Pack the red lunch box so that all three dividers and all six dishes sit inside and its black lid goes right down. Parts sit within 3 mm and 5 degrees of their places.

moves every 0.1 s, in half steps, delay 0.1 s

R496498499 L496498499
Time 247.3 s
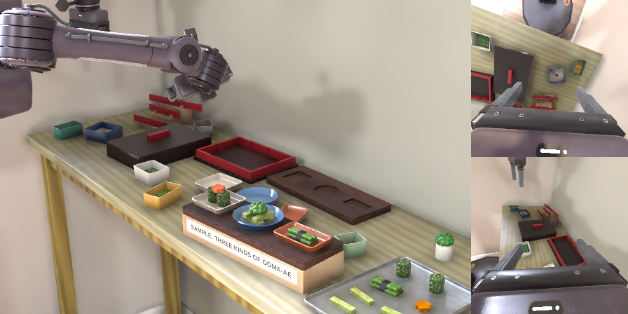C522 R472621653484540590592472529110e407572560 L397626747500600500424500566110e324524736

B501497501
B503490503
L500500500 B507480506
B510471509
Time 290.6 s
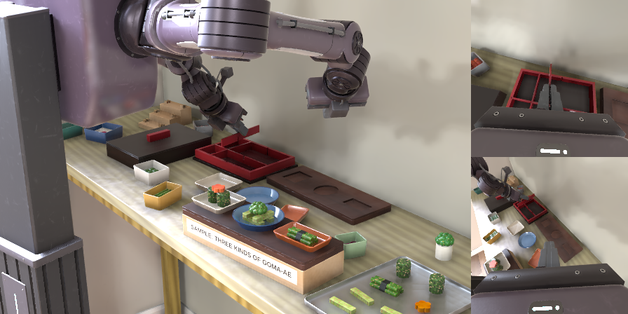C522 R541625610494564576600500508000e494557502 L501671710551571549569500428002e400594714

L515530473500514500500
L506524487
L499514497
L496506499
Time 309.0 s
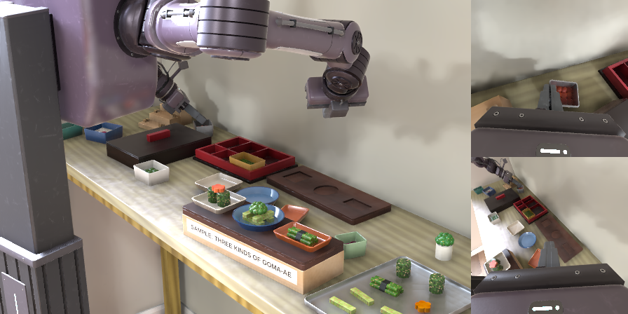C522 R541625610494564576600500508000e494557502 L469682774571570509519494402002e378590717

L497484497
L502466488500498500500
L504452472500494500500
L509440457500490500500
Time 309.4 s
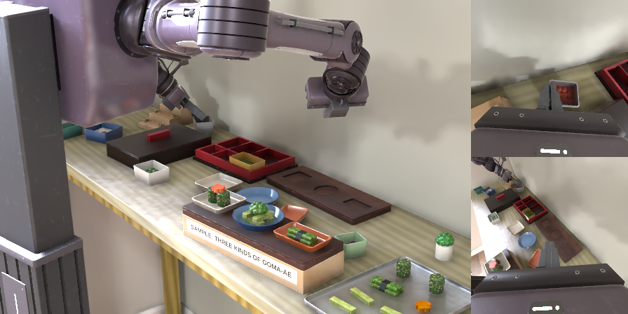C522 R541625611494564576600500508000e494556502 L470675771570571511522494403002e374585718

L512436441500488500500
L516438428500484500500
L517446419498482499500
L519460412499482497500
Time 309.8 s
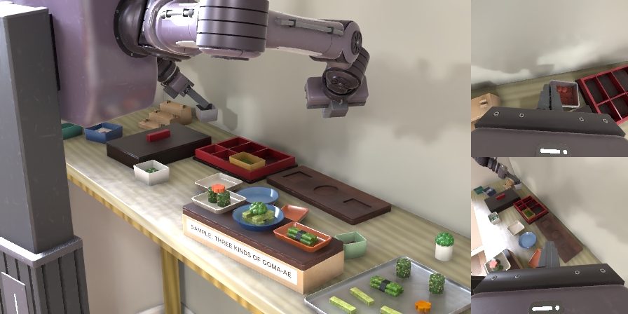C522 R541625610494564576600500508000e494557502 L473663756568571519533494406002e363579717

L522474408501480498500e492490500
L521490404500478500500
L522498402500478500500
L520506402500478500500
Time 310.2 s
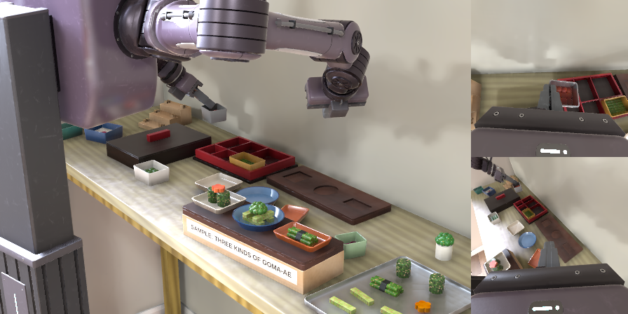C522 R541625610494564576600500508000e494557502 L478660736564571531548494413002e364579717

L519512403500478500500
L519520412499480497500
L516528421499482497500
L510530442500488500500
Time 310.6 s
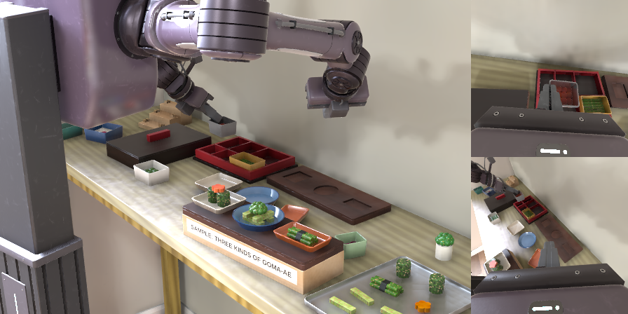C522 R541625610494564576600500508000e494557502 L483664716559570540561494421002e374586718

L505528464500492500500
L501522484
L497516495
hold
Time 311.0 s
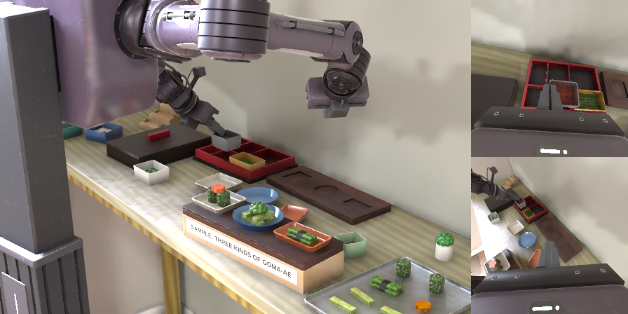C522 R541625610494564576600500508000e494557502 L484670711557570542564494423002e379589718

hold
hold
L498504499
L498512499502500501500
L496524499
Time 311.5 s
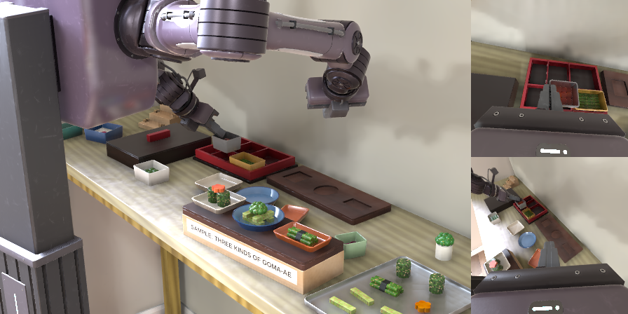C522 R541625610494564576600500508000e494557502 L484670711557570542564494423002e379590718

L496532499
L496532499
L498528499
L498518499
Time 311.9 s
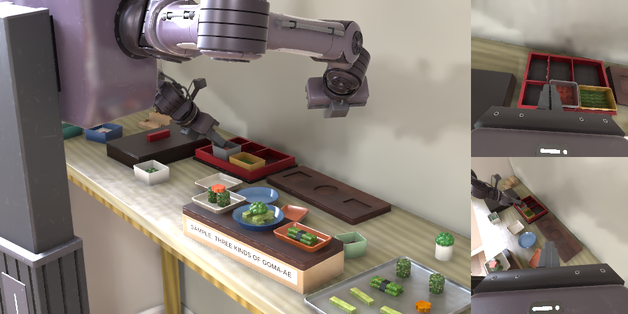C522 R541625610494564576600500508000e494557502 L484677711557570543564495423002e381592717

L496508499
L496502499
hold
hold
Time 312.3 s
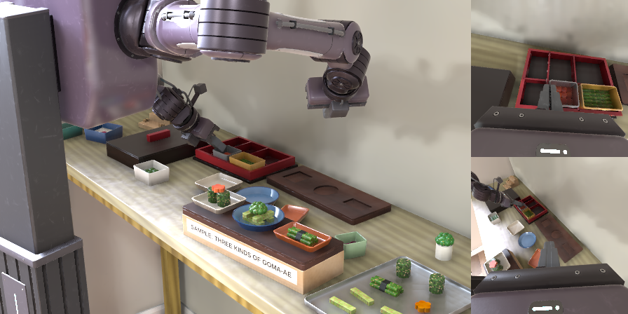C522 R541625610494564576600500508000e494557502 L484680711557570542564494423002e382593717

hold
L498502499500500500515
hold
hold
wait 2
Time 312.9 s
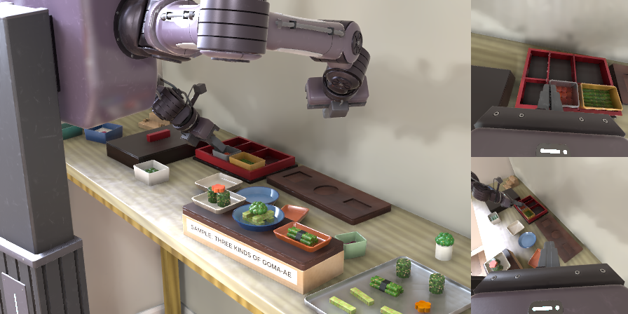C522 R541625610494564576600500508000e494557502 L484680711557570542564494423015e382593717

hold
R496498499 L498496499
R498506493500498500500 L494490498
R503516484498496499510 L491484495e499488502
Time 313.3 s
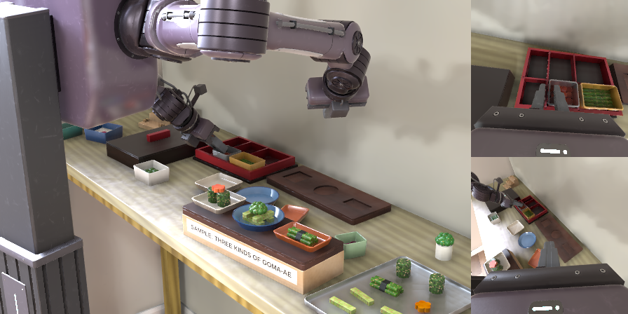C522 R541625610493564576600500509000e494557502 L484679711557570542564494423017e382593717

R513530473494494500507 L483474493
R518546462491492501509 L475466492502502501500
R524558451491490501500 L461460498502506501500
R528564444491488501500 L448458507504508499500
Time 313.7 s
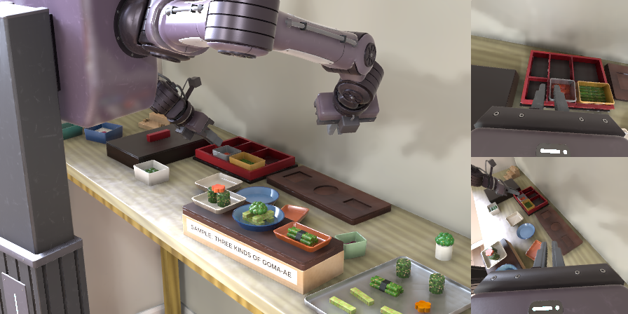C522 R544633603489568573599501514006e497556503 L480674709558570542563495422017e379590717

R526566443489488501508 L433460519507514498500
R527568441487488500511 L425462527507518498500
R529568442487486500500 L429466526507516498500
R528568444489486501504 L438474523507514498500
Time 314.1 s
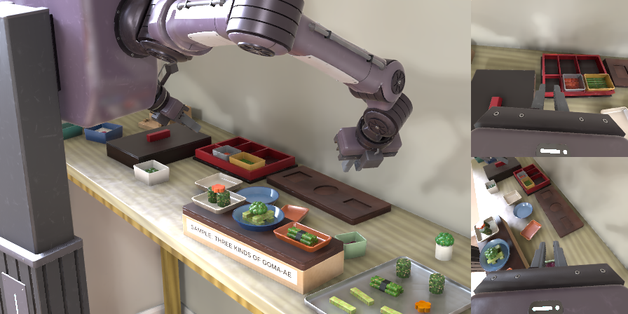C522 R552650589481574565597504525015e508556509 L464664714563567539553499415017e355580714

R527570448490488499500 L457482518504510499500
R524568455490490499500 L474488511503506499500
R515560471492492500500 L486494504500504500500
R506550487494494500500
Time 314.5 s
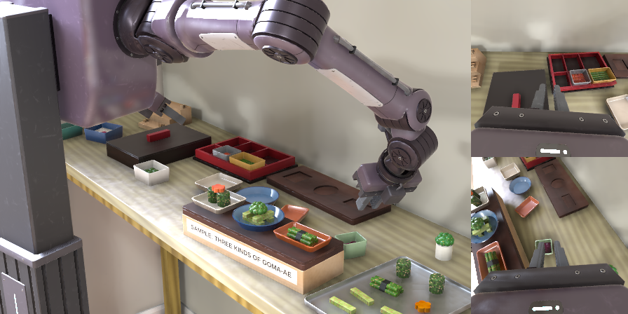C522 R557664580476578558595506531019e515560514 L457661717566566537548500413017e346578710

R499534497496498499500
R495520503
R495506503 L496500499
R497500501
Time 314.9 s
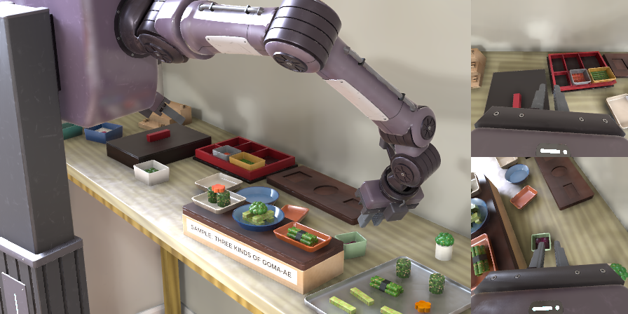C522 R558671579475579556594506533019e519564516 L457661717566566536548500412017e345577709

hold
hold
hold
R495504503
R494512506
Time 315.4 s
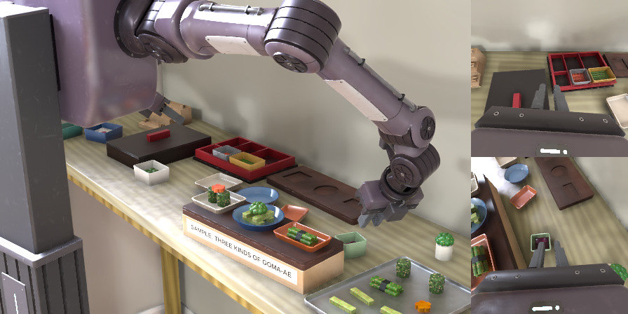C522 R558672580475579556594506533019e519564517 L457661717566566536548500412017e345577709

R490524512
R488534517
R490534518
R490528518
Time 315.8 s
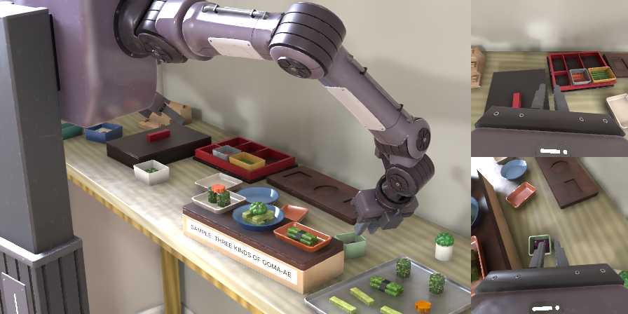C522 R556678583475579556594506533019e521567518 L457661717566566536548500412017e345577709

R492518512
R494510506
hold
hold
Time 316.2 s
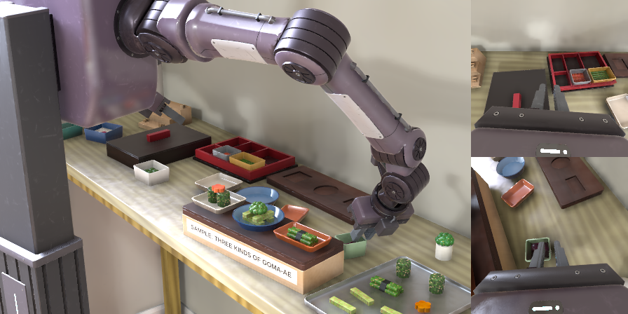C522 R555681585475579556594506533019e523569520 L457661717566566536548500412017e345577709

R498498499500500500481
hold
hold
hold
hold
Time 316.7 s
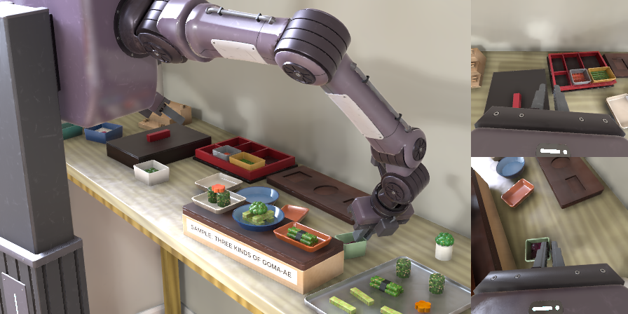C522 R555681585475579556594506533003e523569520 L457661717566566536548500412017e345577709

hold
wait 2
R497492501
R497484503
R490472512
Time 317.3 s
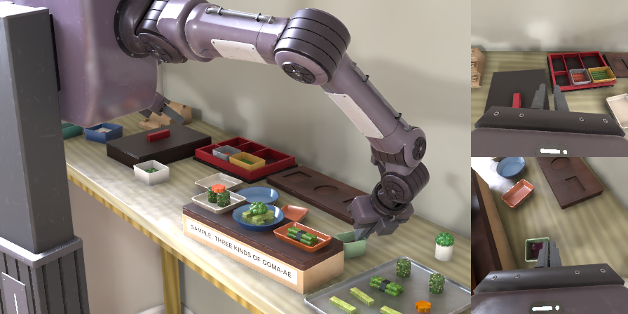C522 R555680585475579556594506533002e523569520 L457661717566566536548500412017e345577709

R482464526500498500500
R470458549500496500500
R460456567500494500500
R454458580500494500500
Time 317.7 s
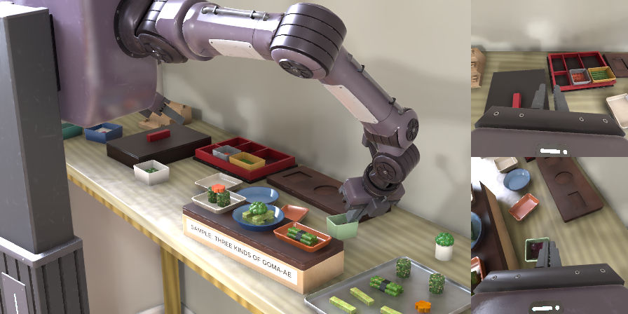C522 R549672595474579555593506535002e521566518 L457661717566566536548500412017e345577709

R452462586502494501500
R449462589502492501500
R450462587500492500500
R450466587500494500500
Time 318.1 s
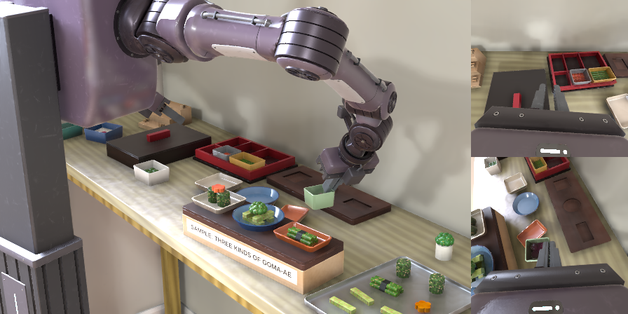C522 R539664615471579554591506540002e524569521 L457661717566566536548500412017e345577709

R447470588500494500500
R447480590500492500500
R448486593500492500500e535540555
R448492593502494501500e539536569
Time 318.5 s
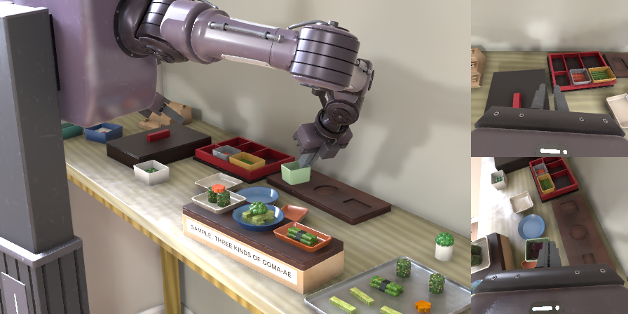C522 R528660635468579552589506545002e531577531 L457661717566566536548500412017e345577709

R448496593502494501500e535540576
R447498590500492500500e531544583
R445498590500492500500e526540585
R446498592500494500500e521538594
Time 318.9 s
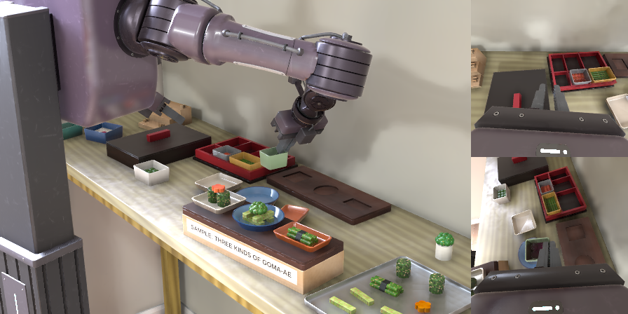C522 R517659656465579551586506550002e538586548 L457662717566566536548500412017e345577709

R446498592500494500500e515532599
R449498591501494498500
R449500591501494498500
R447502590500492500500
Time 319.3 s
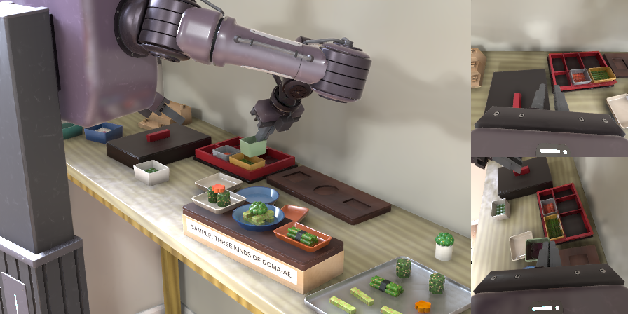C522 R507659674463579549584506554002e540591564 L457662717566566536548500412017e345577709

R449504591502492501500
R449506591502494501500
R449508589500494500500
R449508589500494500500
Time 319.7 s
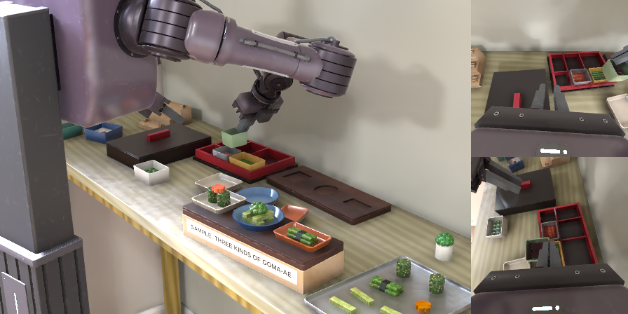C522 R494662698460579546580506559002e535596593 L457662717566566536548500412017e345577709

R450510587500494500500
R452512581501494498500
R459514571503494499500
R472520550502496501500
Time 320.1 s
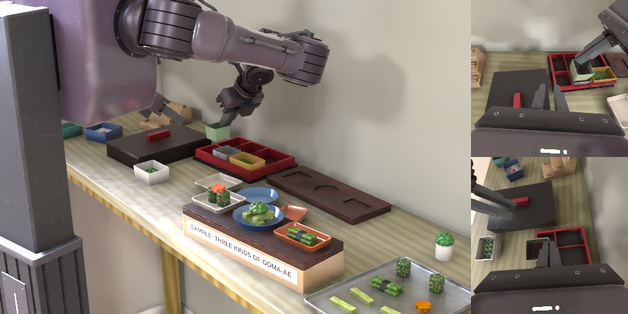C522 R483665717458579544577506563002e525596613 L457662718566566536548500412017e345577709

R482522530502498501500
R492520512
R498514499500500500500
hold
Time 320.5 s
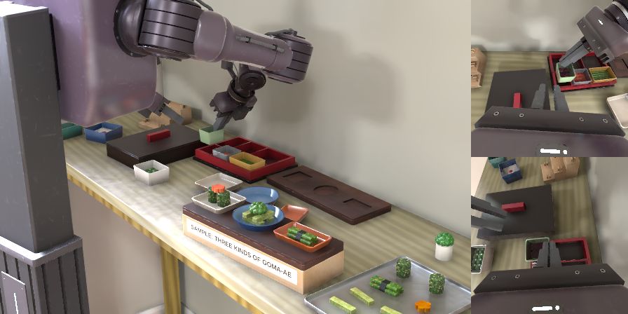C522 R481670721457579544577506564002e520597618 L457662717566566536548500412017e345577709

R501500496
hold
hold
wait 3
R502496492
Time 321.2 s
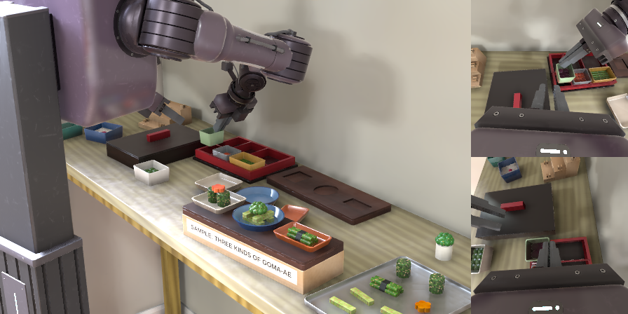C522 R481670721457579544577506564002e520597618 L457662717566566536548500412017e345577709

hold
hold
hold
R499504497
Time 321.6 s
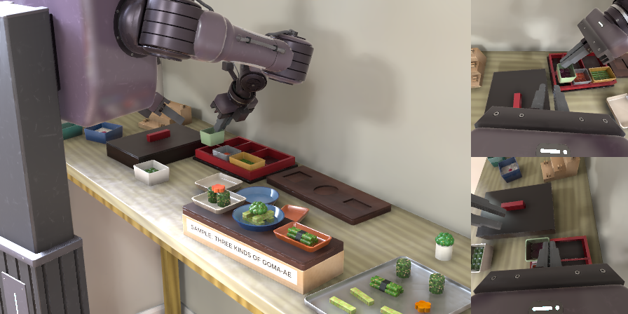C522 R482670721457579544577506564002e520597617 L457662717566566536548500412017e345577709

R499512497
R499524496
R501532496
R501532496
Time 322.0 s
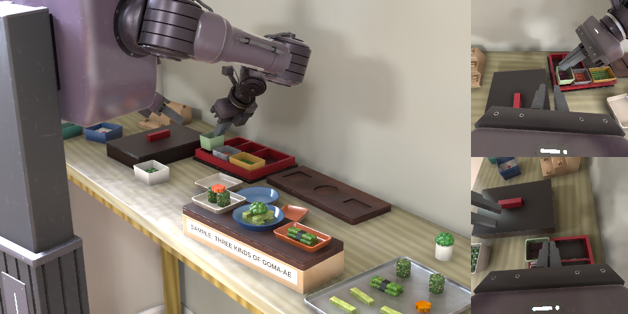C522 R481675721457579544577506564002e519599618 L457662717566566536548500412017e345577709

R501526496
R499516496
R499506496
hold
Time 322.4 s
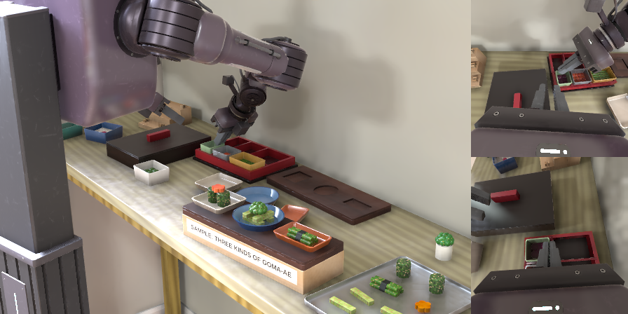C522 R481679721457579544577506564002e517601618 L457662717566566536548500412017e345577709

R501500496
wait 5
R499498497500500500515
hold
hold
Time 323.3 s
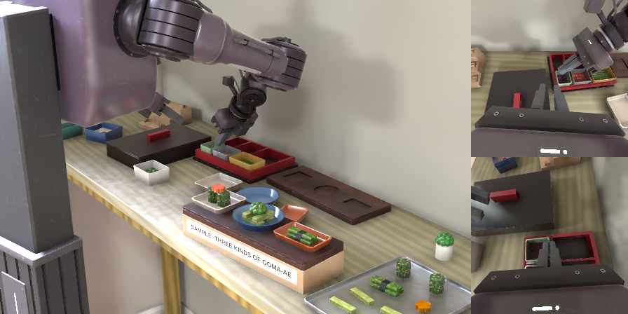C522 R481680721457579544577506564002e517601619 L457662717566566536548500412017e345577709

hold
hold
hold
L499498497
R502492494 L491498501
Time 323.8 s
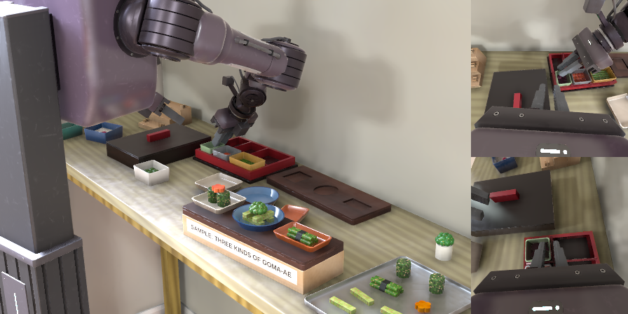C522 R481680721457579544577506564017e517601619 L457662717566566536548500412017e345577709

R505484491 L479500508502498501500
R513470485502502501500 L457502518502496501500
R520460477502504501500 L435502526499494502500
R534460464504510501500 L418502535499492502500
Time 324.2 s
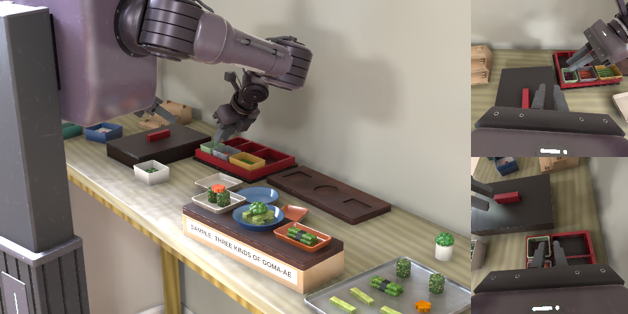C522 R484674718458579545578506563017e522600614 L448662722564567538551501414017e337576704

R545462455508518502500 L408502541501492503500
R558470449509526505500 L403504541501492503500
R566476443511530505500 L403504541501492503500
R569482440513534504500 L405504544501492503500
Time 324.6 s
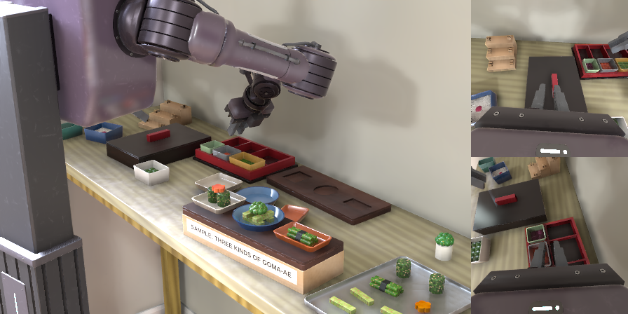C522 R496667708465574557588504548017e532601595 L427663732560568542556502417017e323573690

R568482442514534502500 L404504546501492503500
R570482442514534502500 L402504545501492504500e467492450
R571480440515534500500 L403504543499492504503e475494452
R563482444513530500500 L405504544499492502500e482492463
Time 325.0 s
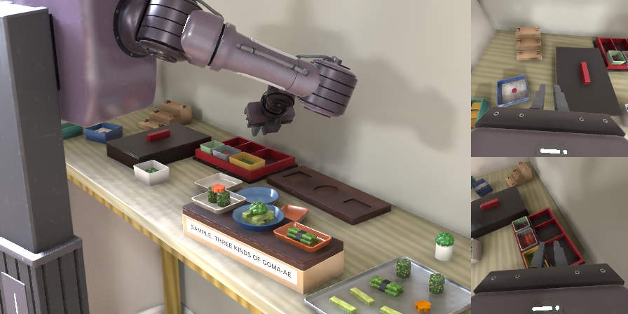C522 R512663695482567572597501523017e536601571 L405664742556569546561503420017e315570678

R555486452511526499500 L403504543501492503500e488492471
R542490467508518500500 L403504543501492503500e489494474
R525494479504512499500 L405504544501490504500e493498481
R512496489 L409506545501490504500
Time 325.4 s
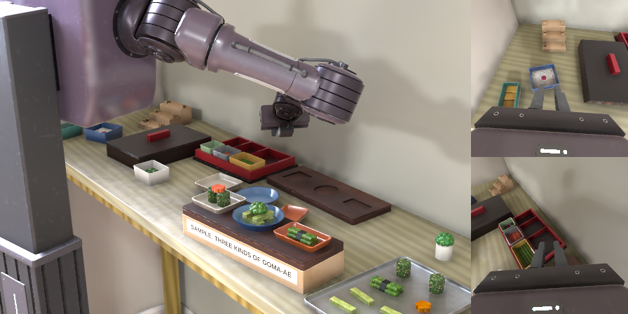C522 R521661687492563578600500510017e536600561 L386665751553570549565505424020e313568672

L417510543501492503500
L438518537
R499500497 L463522531499496502500
L486520519
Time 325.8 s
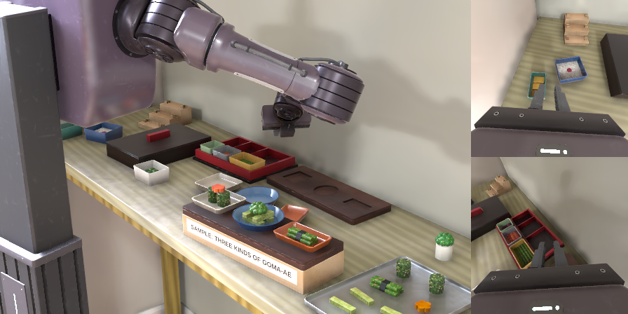C522 R522661687494563578600500508017e536599560 L371669760549570551568506427020e313568672

L500514508
L501506503
hold
L501498496
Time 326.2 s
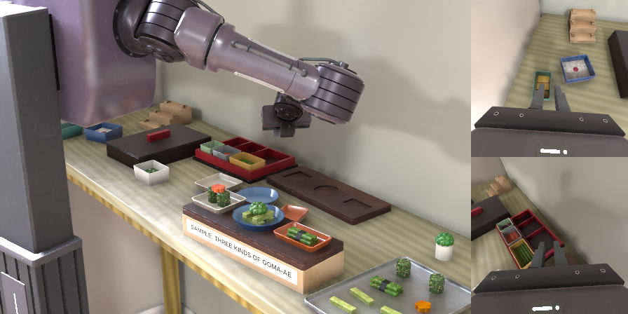C522 R522661687494563578600500508017e536599559 L370672763548571552569506428020e315569676

hold
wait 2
L501498496
R501500498 L504498495
hold
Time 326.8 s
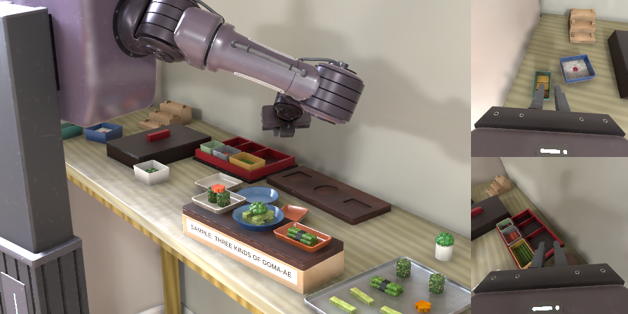C522 R521661687494563578600500508017e536599560 L370672762548571552569506428020e315569676

hold
hold
L504504501
L507512504
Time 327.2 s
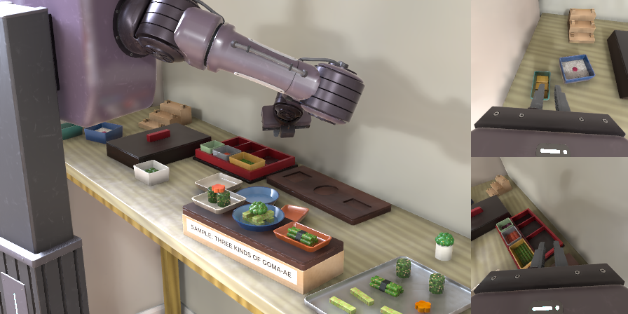C522 R522661687494563578600500508017e536599560 L371672762548571552569506428020e315569677

L512522510
L514528515
L516530515
L515526513
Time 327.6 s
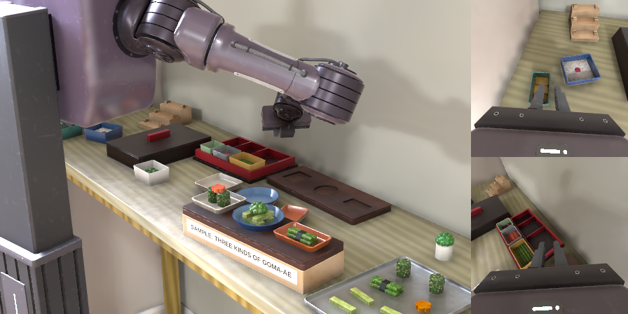C522 R522661687494563578600500508017e536599560 L373678765548571552569506428020e318571682

R501498496502500501500 L510516507e519502533
L506508502
R499500496 L503502499
hold
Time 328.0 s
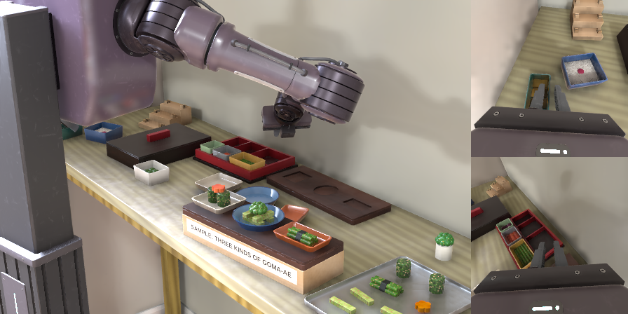C522 R522661687494562578600500508017e536599559 L375681767548571552569506428020e322572689

hold
L501498498503500499480
R501498498
L499498497500500500500
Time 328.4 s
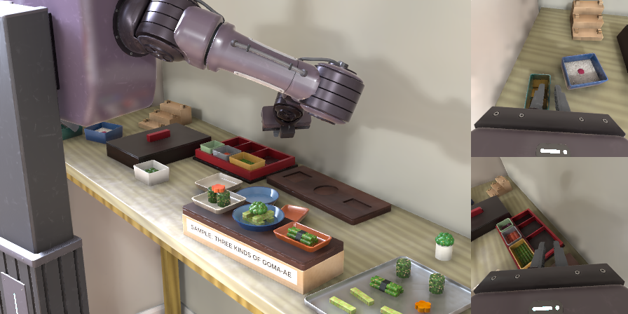C522 R522661687494562578600500508017e536599559 L375682767549570552569506428020e322572689

hold
hold
hold
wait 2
L501490496
